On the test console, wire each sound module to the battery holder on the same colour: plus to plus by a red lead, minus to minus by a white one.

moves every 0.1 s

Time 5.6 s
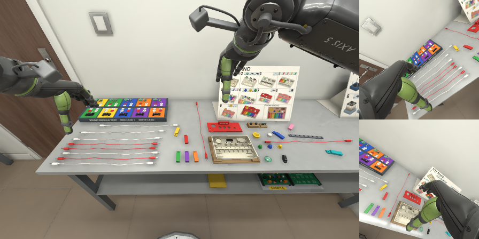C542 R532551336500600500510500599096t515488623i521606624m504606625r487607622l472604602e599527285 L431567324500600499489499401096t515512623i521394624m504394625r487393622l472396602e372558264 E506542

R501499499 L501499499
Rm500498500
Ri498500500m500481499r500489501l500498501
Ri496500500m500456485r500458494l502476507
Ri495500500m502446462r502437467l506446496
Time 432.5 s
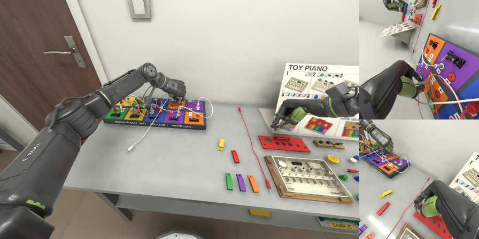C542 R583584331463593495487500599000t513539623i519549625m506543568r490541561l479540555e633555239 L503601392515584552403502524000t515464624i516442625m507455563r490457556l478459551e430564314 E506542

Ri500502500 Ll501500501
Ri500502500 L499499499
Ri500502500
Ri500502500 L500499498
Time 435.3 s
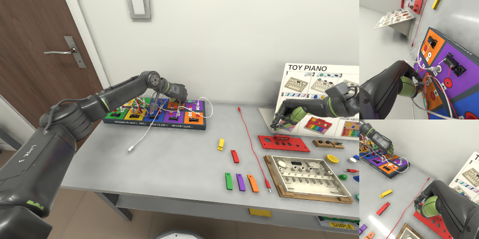C542 R583584331463593496487500599000t513539623i519549625m506543568r490541561l479540555e633555240 L503605392504582557400500507000t513462624i516443625m507455563r490457556l478459551e426564313 E506542

Lt508476489i505523489
L498502500500498500500
hold
hold
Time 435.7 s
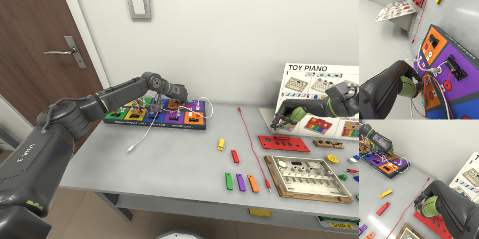C542 R583584331463593495487500599000t513539623i519549625m506543568r490541561l479540555e633555240 L502606392501582557400500501000t515462624i516443625m507455563r490457556l478459551e425564313 E506542

L499502499500492501500
L500503499500485501500e502488502
L500504499499482500500
L500505499499482499500
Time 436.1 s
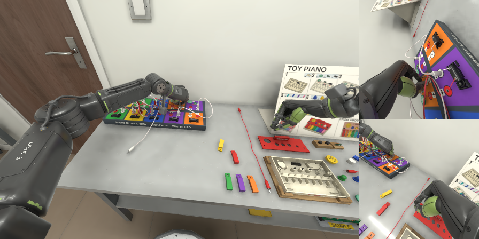C542 R583585331463593496487499599000t513539623i519549625m506543568r490541561l479540555e633555240 L502607392491582556401500484000t516462624i516443625m507455563r490457556l478459551e426561313 E506542

L499505499500489500500
hold
hold
Ri500503500
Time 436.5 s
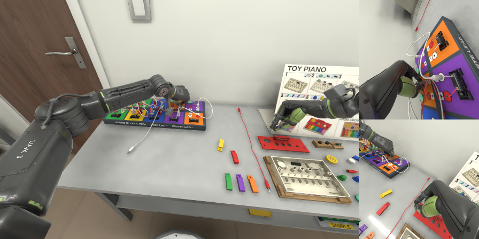C542 R583585331463593496487500599000t513539623i519549625m506543568r490541561l479540555e633555240 L502607392486582556403500475000t515462624i516442625m507455563r490457556l478459551e426560314 E506542

Ri500503500 L498504500499505500500t505474489i505526488
Ri500502500 L498505500500510500500
Ri500502500 L497505499500514500500t506474488i505526487
Ri500502500 L496506499499516501500
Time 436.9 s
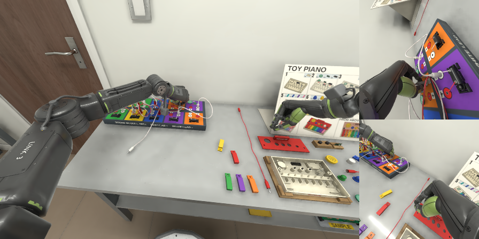C542 R583585331463593496487500599000t513539623i519549625m506543568r490541561l479540555e633555240 L503607392493582557401501487000t515462624i516442625m507455563r490457556l478459551e425562313 E506542

Ri500502500 L495506500499517501500
Ri500502500 L496506499500515500500
Ri500502500 L497506499500510500500
Ri500502500
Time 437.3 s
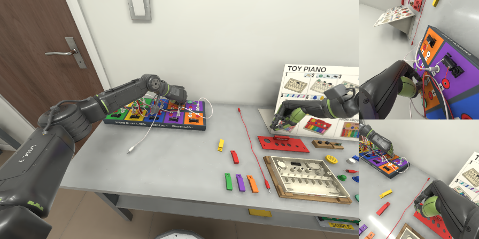C542 R583585331463593496487500599000t513539623i519549625m506543568r490541561l479540555e633555240 L502607392505582558400500507000t515462624i516442625m507455563r490457556l478459551e425565313 E506542

Ri500502500
Ri500502500
Ri500502500 L497506500499501501500t507472487i506528485
Ri500502500 L496508500499507501500t507471486i506530484
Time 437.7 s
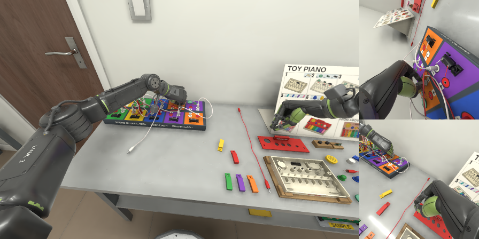C542 R583585331463593496487500599000t513539623i519549625m506543568r490541561l479540555e633555240 L502607392506582557400500510000t515462624i516443625m507455563r490457556l478459551e426565313 E506542

Ri500502500 L495511500500513501500
Ri500502500 L494513501500516501500
Ri500502500 L494514501499516501500
Ri500502500 L494511501499510501500
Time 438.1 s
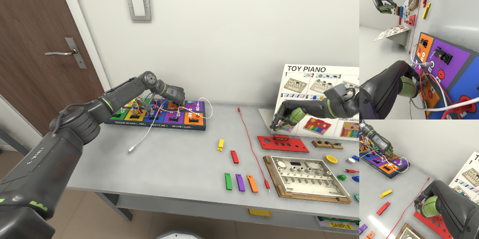C542 R583585331463593496487499599000t513539623i519549625m506543568r490541561l479540555e633555240 L502609393518582555405501531000t515461623i516442625m507455563r490457556l478459551e429569314 E506542

Ri500502500 L495511500499504501500t504470485
Ri500502500
Ri500502500
Ri500502500 L496509501
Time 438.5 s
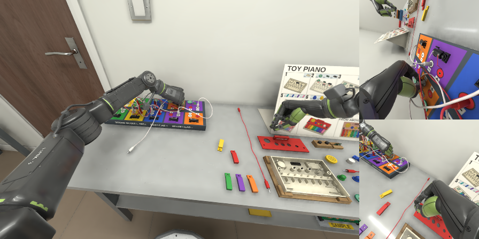C542 R583585331463593496487499599000t513539623i519549625m506543568r490541561l479540555e633555240 L502609393519582555405501533000t514460623i516441625m507455563r490457556l478459551e430569314 E506542

Ri500502500 L497507500t504480491i504523490m499500502r500500502l500501501
Ri500502500 L497504500t502497498i501507497m499500504r500503504l501501503
Ri500502500 L498501499t501509501i499496500m500501509r500502508l500501505
Ri500502500 L498496497t501511501i498494500l500501504e495493500
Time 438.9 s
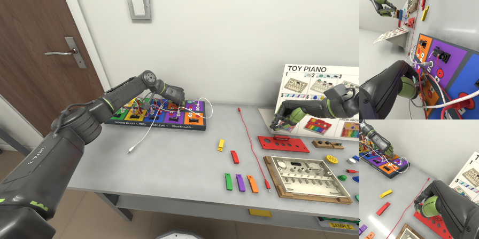C542 R583585331463593495487500599000t513539623i519549625m506543568r490541561l479540555e633555240 L502609392518582554405500533002t515465623i516439625m507456570r490460563l478460555e431569314 E506542

Ri500502500 L496484490t502511502i499494501m500500505r500500504e485489498
Ri500502500 L494471483t500505501r500500502l500500502
Ri500502500 L493462480t500501500i499500500m500500502l501500502
Ri500502500 L494462481t500499500i500501500r500500501
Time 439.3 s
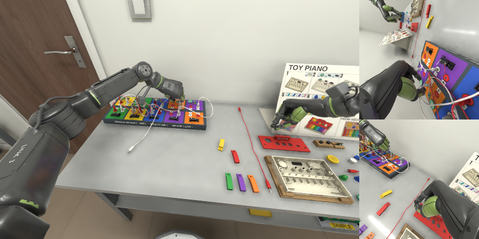C542 R583584331463593496487500599000t513539623i519549625m506543568r490541561l479540555e634555240 L499596386518582554405500532012t515472624i515434626m507456574r490460566l478460558e423562312 E506542

Ri500502500 L496475488t500499500m500500501l501500501
Ri500502500 L498491495l500500501
Ri500502500
Ri500502500
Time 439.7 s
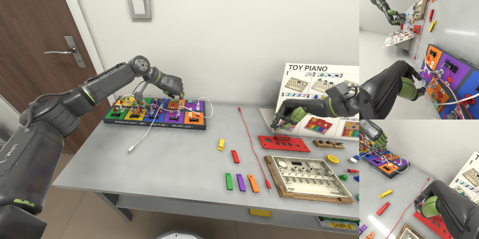C542 R583584331463593495487500599000t513539623i519549625m506543568r490541561l479540555e633555240 L499592384518582554405500532011t515471624i515435626m507456574r490460566l478460559e420560311 E506542

R497498499i500502500 L499498498499499499500
R490497500500501500500i500502500 L497496490494490496500
R483496501500503500500i500502500 L493493482489481493500
R479496501500504500500i500502500 L491492479486477491500e473491488
